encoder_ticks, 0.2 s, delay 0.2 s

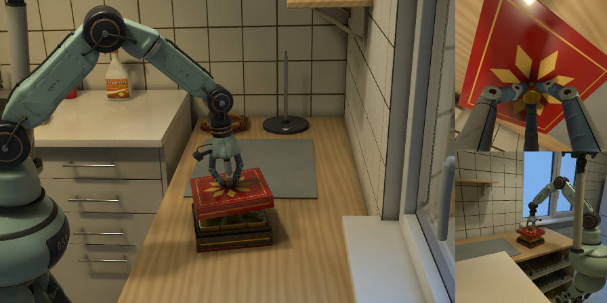R joints -18 34 93 -6 41 -81, 525 165 157, 9 0 -100, -22 98 -2, 12, tips 0 -14 144, 13 7 145, -11 7 145. Torso joints 294. Base. Camera 682 -1322 876, -10 92 -38, 100 9 -4
1844,2440,3109,1984,2519,1126,12,0,-14,144,13,7,145,-11,7,145,294,0,0,2048

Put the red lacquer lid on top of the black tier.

1851,2456,3089,2009,2540,1101,0,0,4,134,-9,-10,128,11,-5,129,294,0,0,2048
